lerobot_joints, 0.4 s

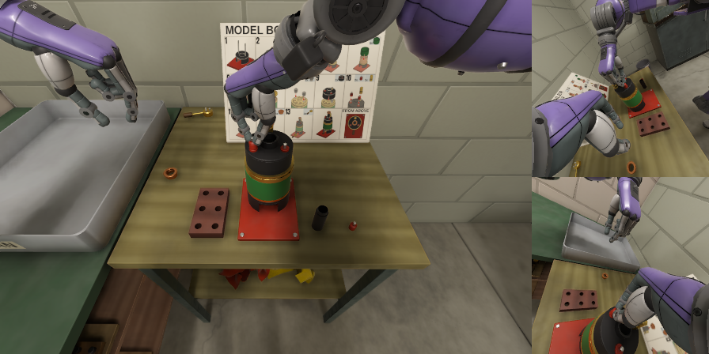R joints 140 36 -94 115 89 -56 29, 472 20 194, 1 1 -100, 57 82 1, 0, tips 15 39 124, 16 56 126, 7 44 67, -10 42 59. L joints 106 60 -44 101 110 -92 -31, 471 224 232, 0 0 -100, -26 97 0, 12, tips 15 -28 124, 15 -66 125, 7 -44 74, -10 -40 66. Torso joints 355. Base. Head 0 48. Camera 185 0 413, 67 0 -74, 0 -100 0
{"right_j1.pos": 139.8, "right_j2.pos": 35.8, "right_j3.pos": -94.1, "right_j4.pos": 114.6, "right_j5.pos": 88.8, "right_j6.pos": -55.8, "right_j7.pos": 28.5, "right_grip.pos": 0, "right_thumb_x.pos": 15.1, "right_thumb_y.pos": 39.5, "right_thumb_z.pos": 123.6, "right_index_x.pos": 16.0, "right_index_y.pos": 56.2, "right_index_z.pos": 125.7, "right_middle_x.pos": 6.6, "right_middle_y.pos": 43.9, "right_middle_z.pos": 66.8, "right_ring_x.pos": -9.9, "right_ring_y.pos": 41.8, "right_ring_z.pos": 59.1, "left_j1.pos": 106.1, "left_j2.pos": 60.4, "left_j3.pos": -44.4, "left_j4.pos": 101.5, "left_j5.pos": 110.1, "left_j6.pos": -91.8, "left_j7.pos": -30.6, "left_grip.pos": 12, "left_thumb_x.pos": 14.9, "left_thumb_y.pos": -28.3, "left_thumb_z.pos": 124.2, "left_index_x.pos": 15.3, "left_index_y.pos": -65.9, "left_index_z.pos": 125.4, "left_middle_x.pos": 6.6, "left_middle_y.pos": -43.7, "left_middle_z.pos": 74.5, "left_ring_x.pos": -10.0, "left_ring_y.pos": -40.1, "left_ring_z.pos": 65.6, "t1.pos": 354.9, "forward.pos": 0.0, "left.pos": 0.0, "turn_left.pos": 0.0, "pan.pos": -0.1, "tilt.pos": 48.0}

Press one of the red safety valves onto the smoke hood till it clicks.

{"right_j1.pos": 139.5, "right_j2.pos": 35.7, "right_j3.pos": -94.3, "right_j4.pos": 114.4, "right_j5.pos": 89.0, "right_j6.pos": -56.1, "right_j7.pos": 28.3, "right_grip.pos": 0, "right_thumb_x.pos": 16.2, "right_thumb_y.pos": 45.5, "right_thumb_z.pos": 121.8, "right_index_x.pos": 17.0, "right_index_y.pos": 48.9, "right_index_z.pos": 123.6, "right_middle_x.pos": 6.6, "right_middle_y.pos": 44.0, "right_middle_z.pos": 67.3, "right_ring_x.pos": -9.9, "right_ring_y.pos": 41.6, "right_ring_z.pos": 58.6, "left_j1.pos": 106.2, "left_j2.pos": 60.3, "left_j3.pos": -44.4, "left_j4.pos": 101.3, "left_j5.pos": 110.0, "left_j6.pos": -91.9, "left_j7.pos": -30.6, "left_grip.pos": 13, "left_thumb_x.pos": 15.0, "left_thumb_y.pos": -28.2, "left_thumb_z.pos": 124.2, "left_index_x.pos": 15.0, "left_index_y.pos": -66.2, "left_index_z.pos": 125.6, "left_middle_x.pos": 6.5, "left_middle_y.pos": -43.6, "left_middle_z.pos": 74.5, "left_ring_x.pos": -10.0, "left_ring_y.pos": -40.2, "left_ring_z.pos": 65.3, "t1.pos": 354.6, "forward.pos": 0.0, "left.pos": 0.0, "turn_left.pos": 0.0, "pan.pos": -0.1, "tilt.pos": 48.0}
